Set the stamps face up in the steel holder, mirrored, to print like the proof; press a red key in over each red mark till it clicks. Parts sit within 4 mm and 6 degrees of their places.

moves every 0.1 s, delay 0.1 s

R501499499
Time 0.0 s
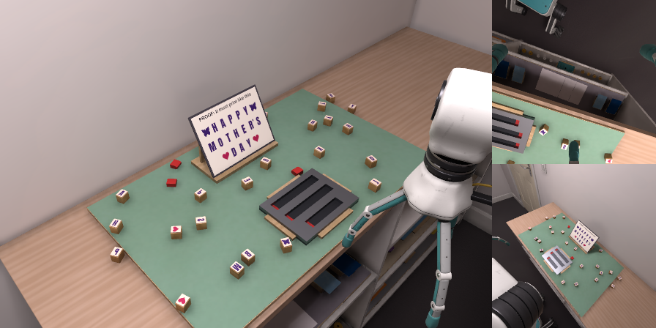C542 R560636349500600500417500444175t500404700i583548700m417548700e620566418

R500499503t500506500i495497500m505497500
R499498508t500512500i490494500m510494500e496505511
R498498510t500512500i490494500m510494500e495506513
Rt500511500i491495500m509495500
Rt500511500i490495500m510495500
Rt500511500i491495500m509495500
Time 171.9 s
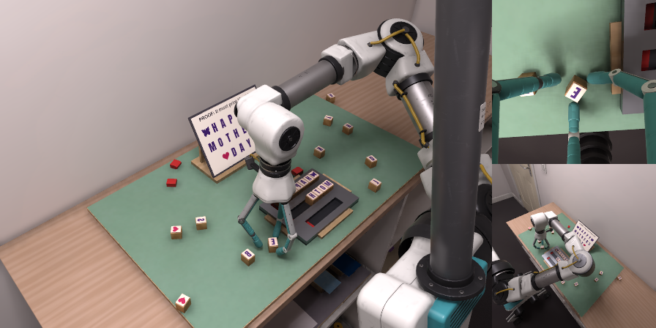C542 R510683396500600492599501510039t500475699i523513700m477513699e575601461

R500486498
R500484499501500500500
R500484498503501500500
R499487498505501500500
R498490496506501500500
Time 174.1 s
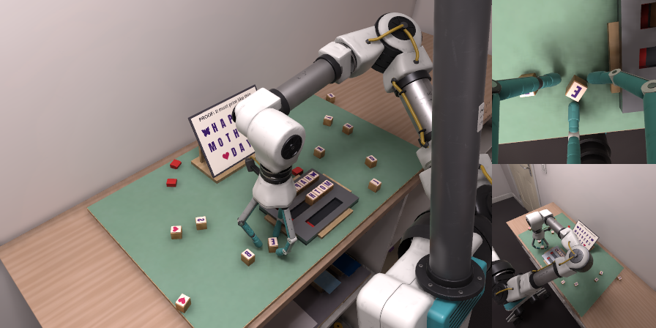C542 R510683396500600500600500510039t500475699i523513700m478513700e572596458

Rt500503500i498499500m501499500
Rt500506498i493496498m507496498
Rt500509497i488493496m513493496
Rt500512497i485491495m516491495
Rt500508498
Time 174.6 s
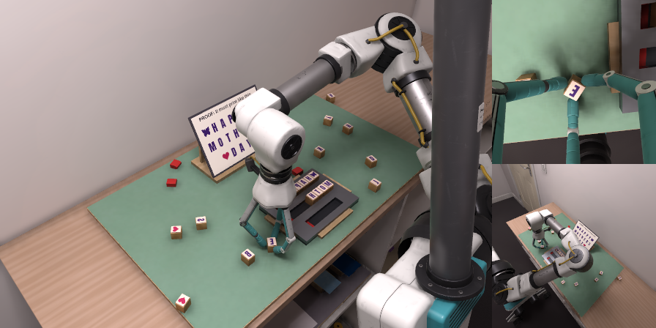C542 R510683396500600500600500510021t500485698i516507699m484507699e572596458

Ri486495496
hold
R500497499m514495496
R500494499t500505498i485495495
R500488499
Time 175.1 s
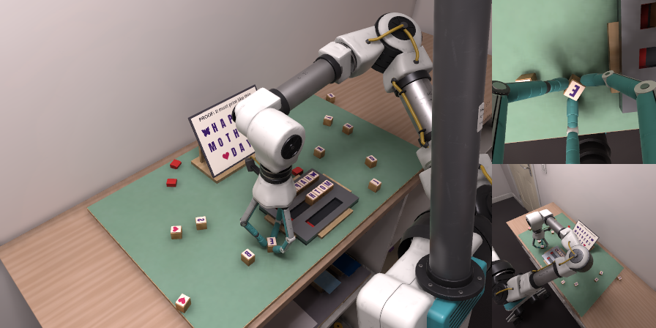C542 R510683396500600500600500510020t500486698i516507699m484507699e572596458

R501482500501499500500
R506476506501495500500
R513472516500488500500
R525474533500477500500
R536480550500467500500e563523524
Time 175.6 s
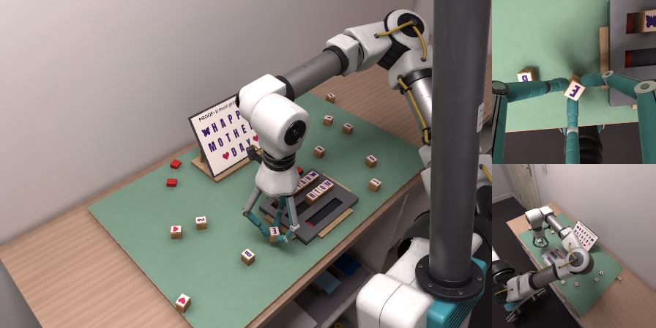C542 R512675399500600500599500517020t500486697i516507699m484507699e576595458

R545491561500460500500e574533525
R547500564501458499500
R541506554501464499500
R531508540501472499500
R518507523501483499500
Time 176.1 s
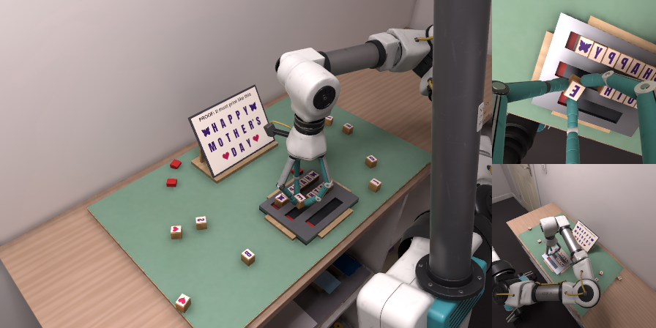C542 R528673421499600500579501561020t500486697i516507699m484507699e602606467

hold
Rt500504499i485496495m515496495
hold
hold
hold
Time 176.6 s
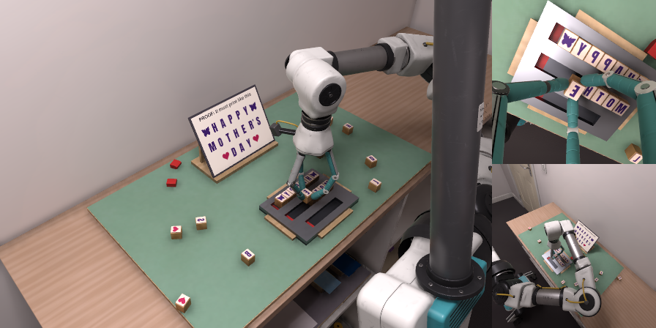C542 R531675425500600501572500569020t500486697i516507699m484507699e608611468

R500503498501500499500
R500508498
R500511498
R500512499
R500511499
R500509499
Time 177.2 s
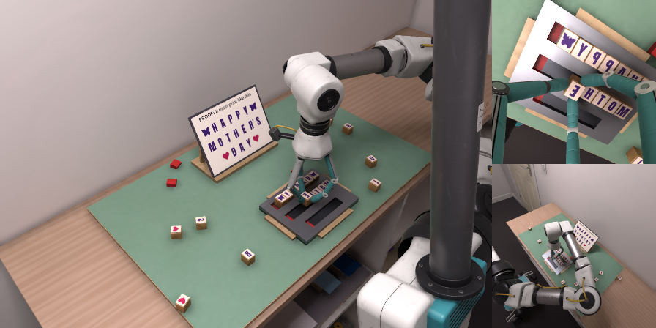C542 R531678425501600501572498570020t500486697i516507699m484507699e607612468

R501507499
R501505499i484496495
R501504500m516496495
R501502500i485496495
R501500500
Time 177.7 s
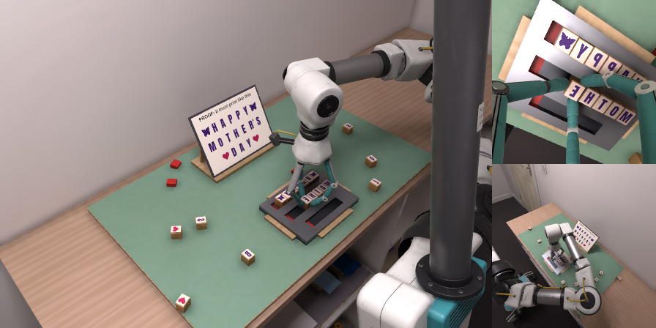C542 R532681426501600501572498569020t500486697i516507699m484507699e607613469

hold
hold
Rm516497495
hold
hold
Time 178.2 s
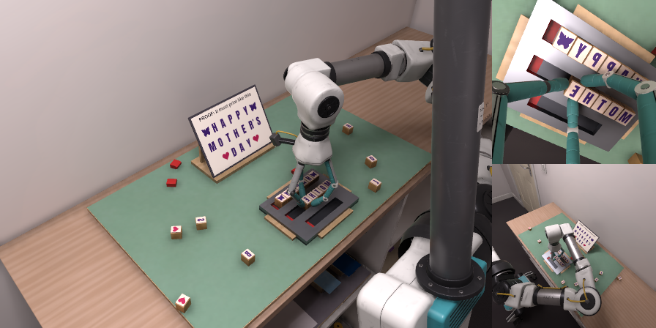C542 R532681426501600501572498569020t500486697i516507699m484507699e608613469

Rt500502500i492498498m508498498
Rt500499500i500500501m500499500
Ri501500500m499500500
Rt500498500i501501500m499501500
Rt500498500i501501499m499502500
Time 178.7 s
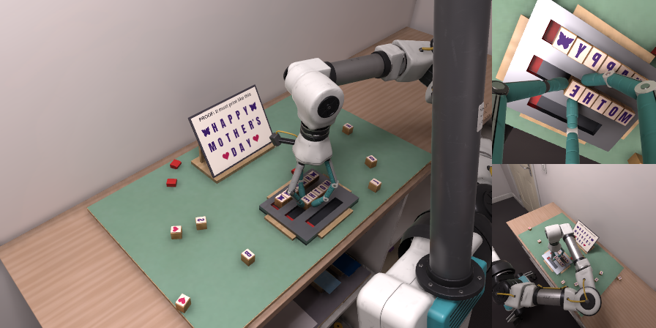C542 R532681426501600501572498569023t500485698i517508699m482508699e608613469

Rt500497500i502502500m498502500
Rt500493501i504503500m496504500
Rt500493501i504504500
Rt500494501i503503500
Rm499501500
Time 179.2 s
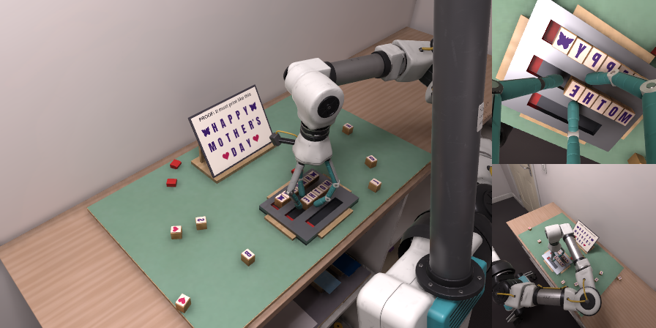C542 R532681426501600501572498569036t500477698i521512699m478512699e608613469

R500497498t500498501
R500493498i501501501m500501500e503497500
R500488499e504496498
R500484499e505494498
R502483502500504500500
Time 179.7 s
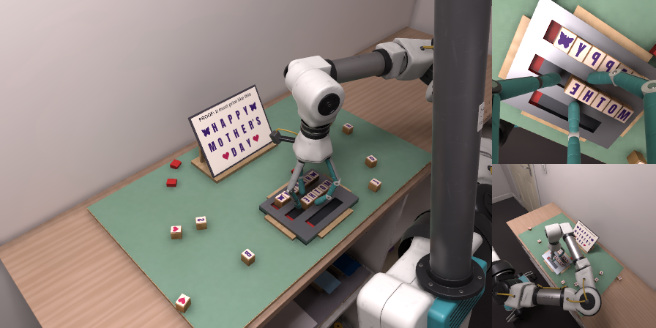C542 R532679426501600501572498569039t500474700i523513700m478513699e608612468

R504485507500510500500
R509487517500522500500
R515491529500536500500
R520494540500548500500e541509496
R524496547500556500500e544511494
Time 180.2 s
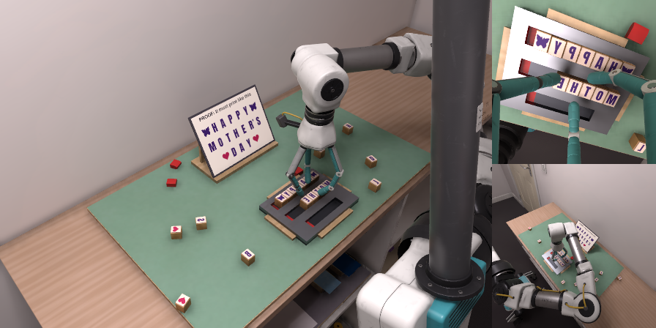C542 R535675432501600501587499550039t500474700i523513700m478513699e613612468

R525498549500559500500e544512493
R526498550500561500500
R526499550500561500500
R526499551501561500500
R526499551501561499500
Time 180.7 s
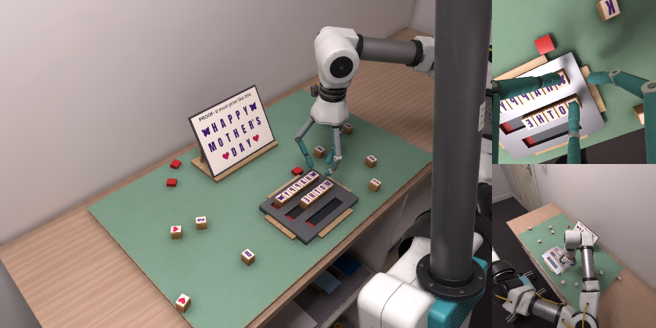C542 R545674451501600499596499473039t500474700i523513700m478513699e629616465

R526499551501562499500e527512492
R526499551501562499500e525510492
R526499550501562500500
R526498550501561500500
R527499550501561500500
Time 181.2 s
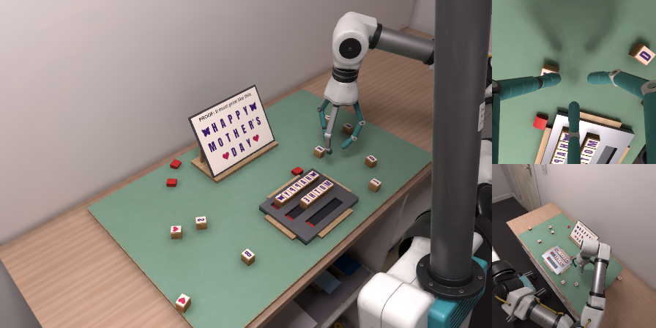C542 R555674472500600499545499411039t500474700i523513700m478513699e640621462

R527499551501561499500
R526499550501562499500
R526500550501561499500e507502496
R525502549501560499500e505502498
R522504544501553499500e504501498
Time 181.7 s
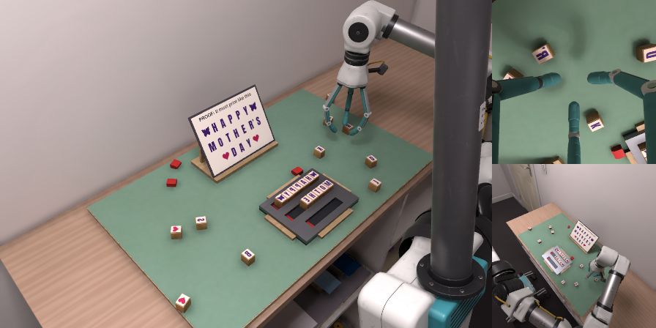C542 R565675492500600499465499406039t500474700i523513700m478513699e645625460

R518506534501543500500
R512506522501529500500
R507503511501516500500
R503500504
hold
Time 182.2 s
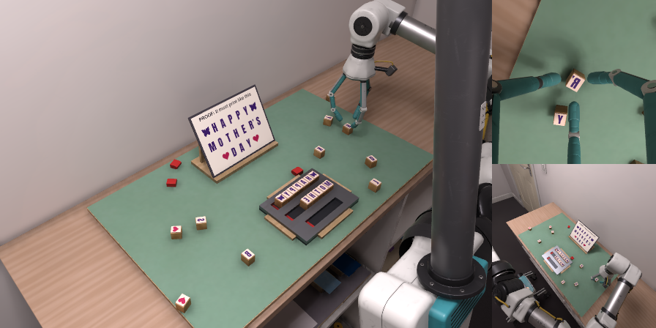C542 R571677503500600499426499433039t500474700i523513700m478513699e646625460

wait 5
R499498498
hold
hold
R500505497
R501512496501501500500
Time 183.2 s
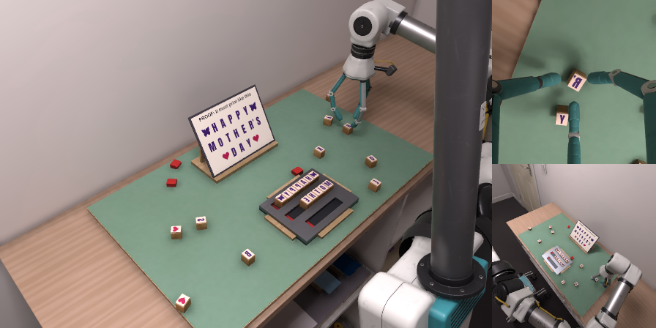C542 R571677504500600500425500433039t500474700i523513700m478513699e646625460

R502517496
R501516497
R501511498
R500505498
hold
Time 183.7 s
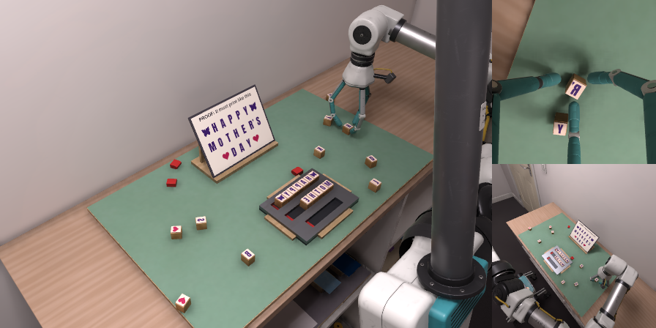C542 R571682503500600500425500434039t500474700i523513700m478513699e647627460

hold
hold
Rt500506500i494497500m504497500
Rt500511500i490494500m509495500
Rt500503499i495497498m504497499
Rt500507497i490494496m510494497
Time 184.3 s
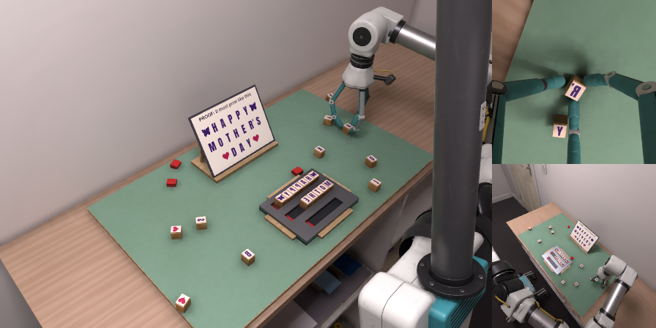C542 R571683503500600500425500434025t500482700i517509700m482510700e648627459

Rt500509497i486493495m514493495
hold
hold
Ri486494495
R500497499t500505498
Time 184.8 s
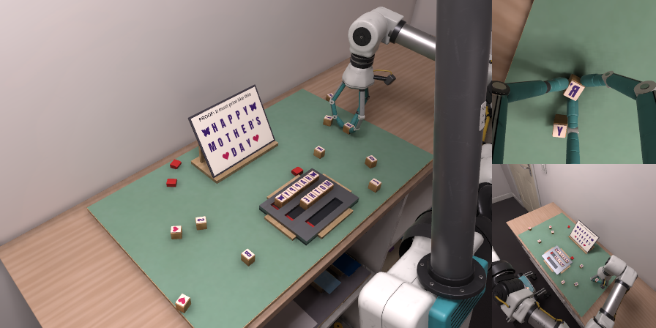C542 R571683503500600500425500434020t500486698i516507699m484508699e648627459

R500495499i486495495
R500490499
R500485498
R498478495500496500500
R495473489500490500500
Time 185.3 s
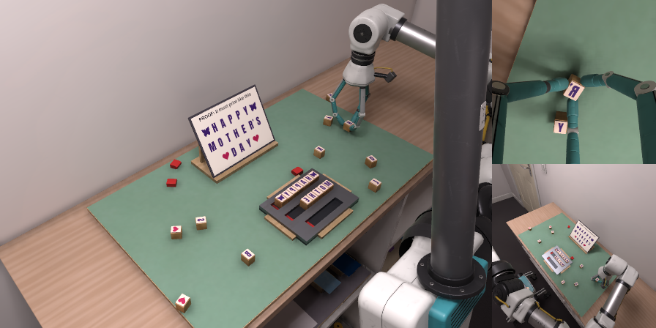C542 R571680503500600500425500434020t500486697i515507699m483507699e647627460

R489472479500478500500
R483476467500464500500
R477483456500452500500e494491501
R474490449500444500500
R472495445500441500500m514495496
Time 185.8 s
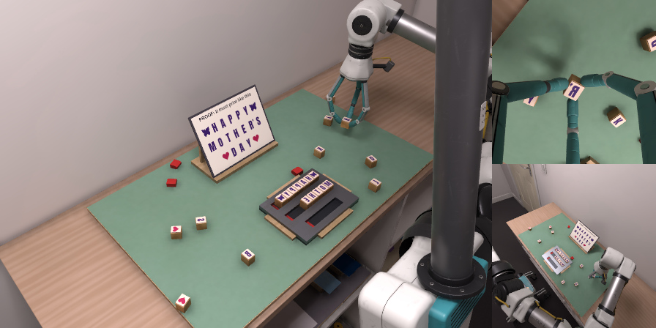C542 R566672493500600500456500410020t500486697i515507699m483507699e645624460

R472498444500439500500
R471499444500439500500
R472499444499438500500e483493506
R471498444499438500500e480489506
R471498444499438500500e479487506
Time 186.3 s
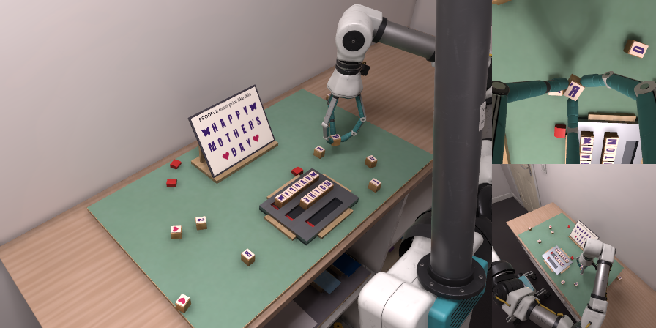C542 R554671472500600500535500406020t500486697i515507699m483507699e641621462

R471498444499439500500
R472499444500439500500
R472499444500439500500i485496496m515496496
R472500444499438500500e467488507
R471499444499438500500
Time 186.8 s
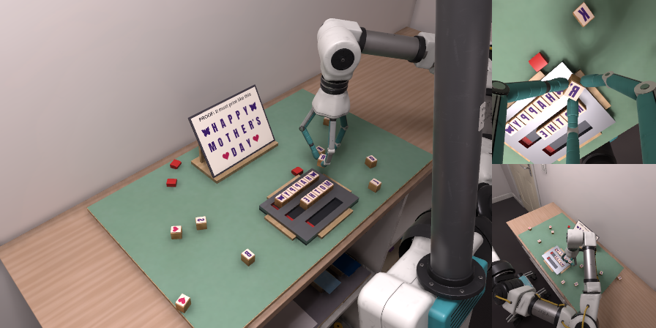C542 R543671451500600501593500463020t500486697i515507699m484508699e630615465

R471499444499438500500t500504499i485495495m515495495
R472501444499439500500
R472504445499440501500e454493504
R476507451499447500500
R481509461499458501500i485496495
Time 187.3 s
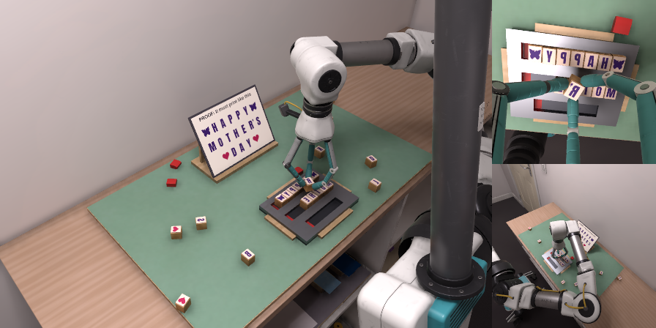C542 R532672430501600500590499543020t500486697i516507699m484508699e613610467

R487508474500471501500
R493505485m515496495
hold
R499499497499498500500
R500499498
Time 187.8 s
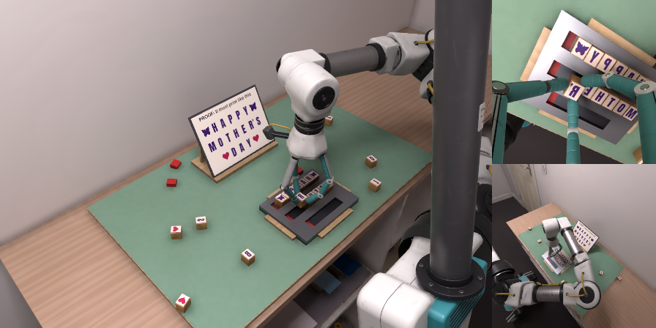C542 R528674422500600500572500569020t500486697i516508699m484508699e603609468

hold
R500499499500500500500i484496494
R500501499501500499500
R500506499502501497500
R500511499502501496500i485496495
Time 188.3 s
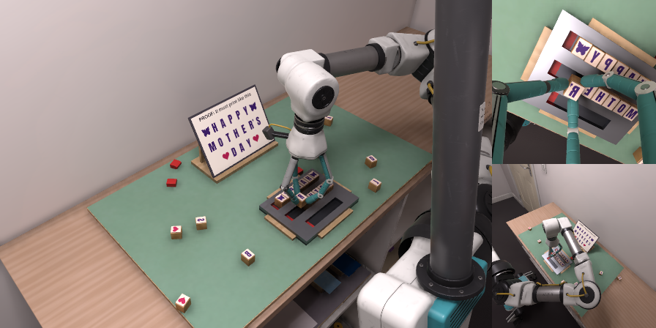C542 R528675422501600500572500569020t500486697i515508699m484508699e603610468

R499513498
R500512498
R500511499
R500508499
R501506499
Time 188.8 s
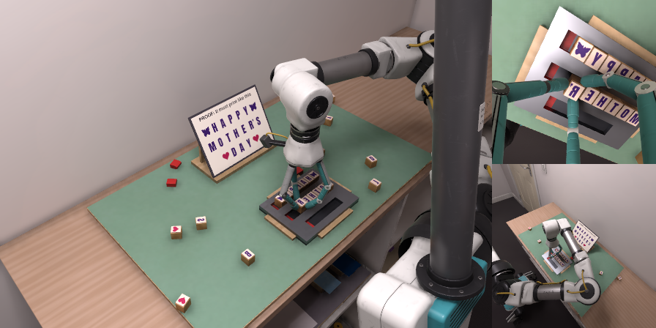C542 R528680422504600501573496569020t500486697i515508699m484508699e600611468

R501504500
R502502500
hold
R501500500
hold
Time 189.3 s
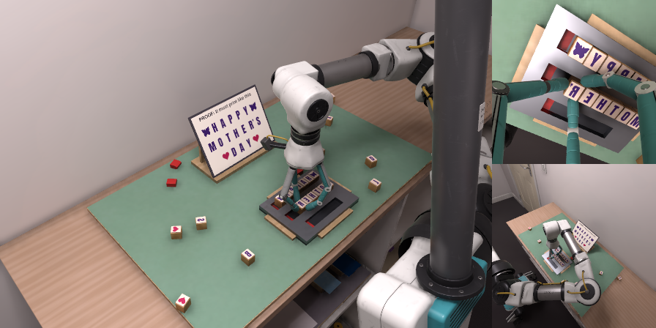C542 R528681422504600501573497569020t500486697i515508699m484508699e600612469

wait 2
R500499498t500503499i484496495m515497495
hold
Rt500502500i492498498m508498498
Rt500501500i500500501m500499500
Rt500499500i501501500m499500500
Rt500498500m499501500
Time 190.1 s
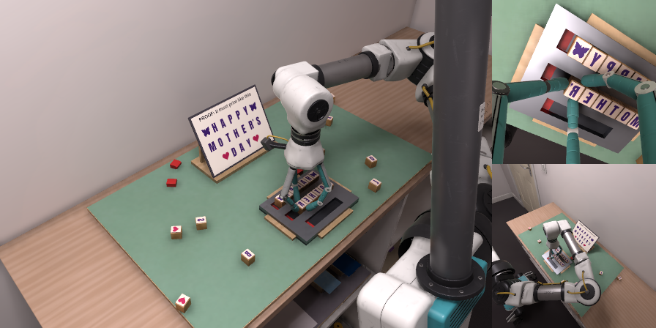C542 R528681423504600501573497569022t500486698i517508700m482508699e600612469

Rt500497500i501501499m499501500
Rt500497500i502501500m498502500
Rt500493501i505503500m496503500
Rt500493501i504503500m497503500
Rt500494501i503503500
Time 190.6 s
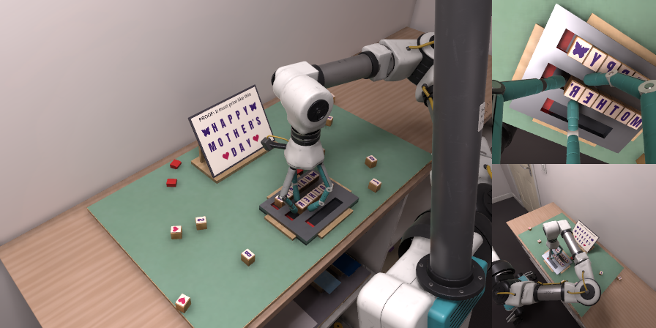C542 R528681423504600501573497569033t500479698i520510699m479511699e600612469

hold
R500497499m499501500
R500493499t500499500e504496499
R500488499
R500484498
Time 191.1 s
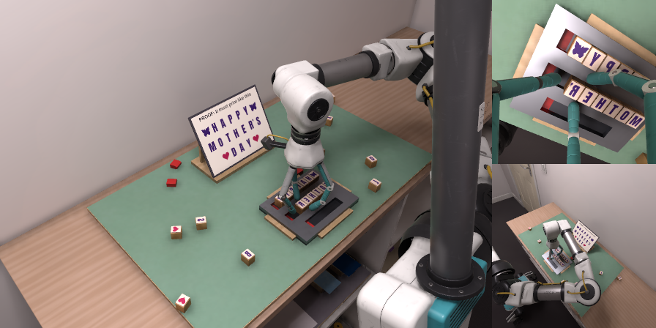C542 R528681423504600501573496569039t500474699i522513699m477513699e601612469

R497483498500504500500
R491484497500510500500
R479488495500522500500
R466491493500535501500
R455494491501547501500e465483492
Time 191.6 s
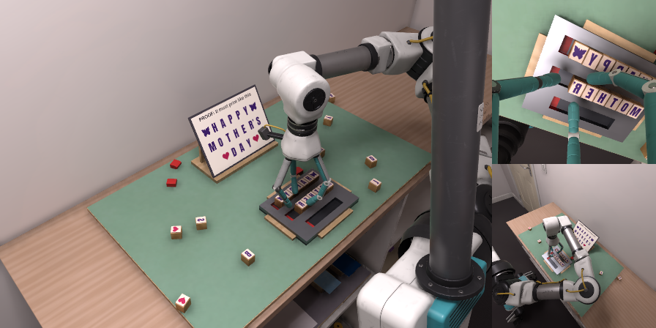C542 R525675422504600500581497559039t500474699i522513699m477513699e599608467

R448496490501554501500e460481489
R445498489501558501500e456480485
R444499488501560501500e456481483
R444499489501561501500
R444499488501561501500
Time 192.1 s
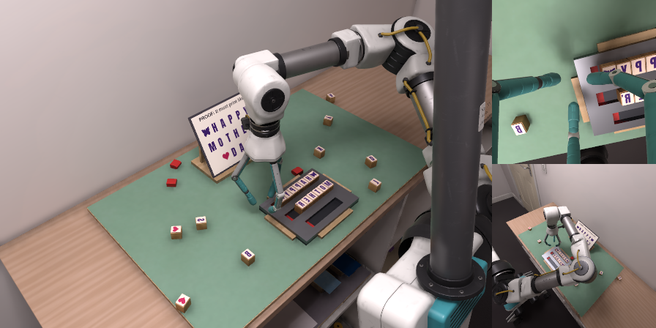C542 R505674419503600499599497490039t500474699i522513699m477513699e582600462

R444498488501560501500
R444499488501560501500
R444501488502560501500e456487473
R445503488502559501500e457488471
R451505489502553501500
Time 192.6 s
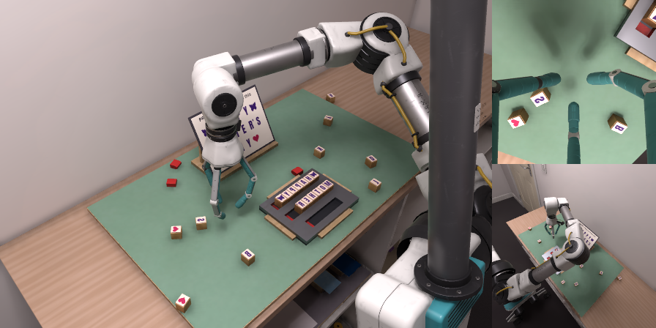C542 R483675415502600499561498421039t500474699i522513699m477513699e564595453

R461506491501542501500
R474506495501528501500
R486503497
R495501498501507501500
hold
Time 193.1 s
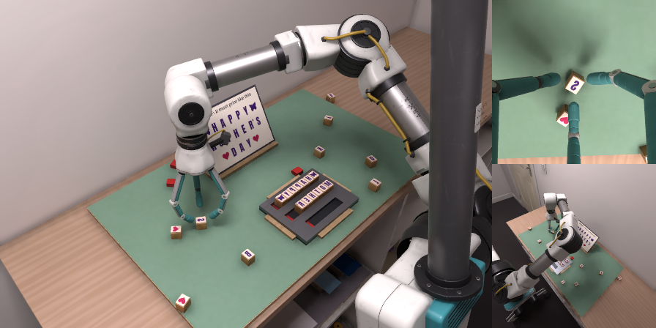C542 R470677412501600500520499402039t500474699i522513699m477513699e553592445

hold
hold
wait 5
R500506499
R500513499500501500500
R500518499
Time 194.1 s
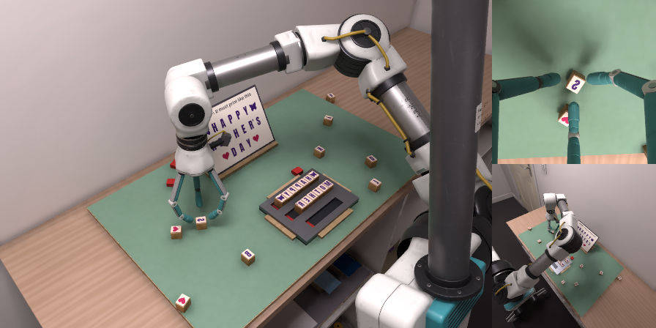C542 R470677412500600500518500402039t500474699i522513699m477513699e553592445

R500517498
R500511498
hold
hold
hold
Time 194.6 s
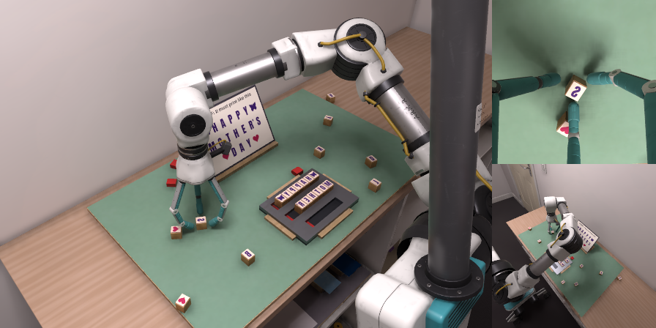C542 R470683412500600500517500402039t500474699i522513699m477513699e551594446

hold
Rt500504500i496498500m505498500
Rt500510500i491495500m510495500
Rt500507500i495497500m505497500
Rt500504499i495497499m505497498
Rt500504498i491495497m510495496
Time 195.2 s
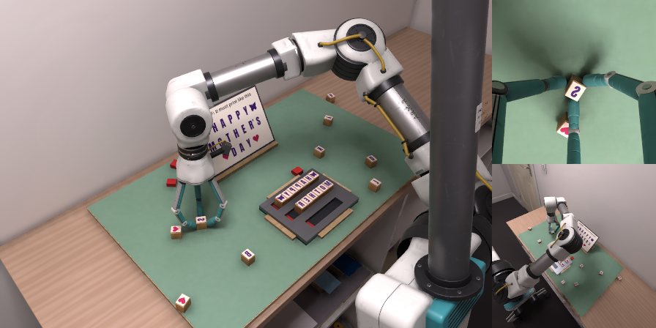C542 R470683412500600500517500402026t500482699i517509699m482510700e551594446

Rt500507497i488494495m513493495
Ri488495496
hold
R500498499
R500496499
R500491499m513496496
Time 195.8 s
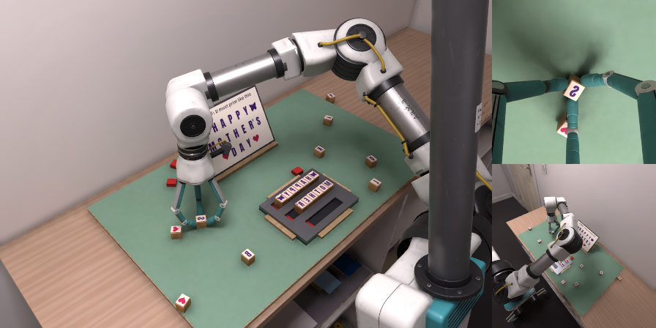C542 R470683412500600500517500402020t500485697i516507698m484507698e551594446

R500485498
R503478498500496500500
R508473499500490500500
R519473501500478500500
R531477502500465500500t500503499
